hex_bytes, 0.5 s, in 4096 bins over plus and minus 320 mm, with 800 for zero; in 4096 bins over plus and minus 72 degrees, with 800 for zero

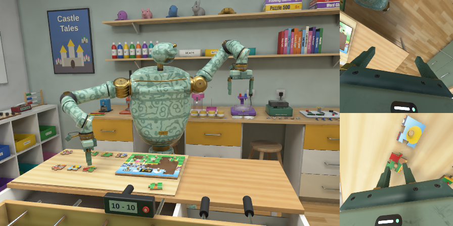R -420 502 1207, 1 100 -1, -42 1 91, 34. L 386 196 1409, 0 100 0, 99 0 15, 110. Base. Camera 555, -1 21 98, 100 2 0

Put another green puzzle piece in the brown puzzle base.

7F67F588B800800800B1C800800800800800800000800800800
